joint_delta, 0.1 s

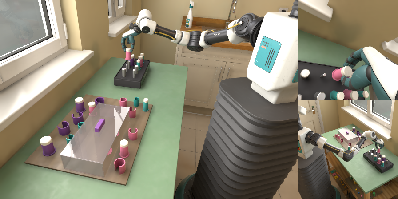R joints 21 60 87 34 -81 42, 462 -635 183, 0 1 -100, 68 -73 0, 23, tips 15 26 124, 24 65 125, 6 64 126, -10 42 56, -22 42 51. Torso joints 378. Base. Camera 673 548 616, -24 -80 -55, -96 26 5

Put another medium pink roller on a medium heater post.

R482513476506530501485t501512497i499495498m500494498r500500500l500500500 B500500500
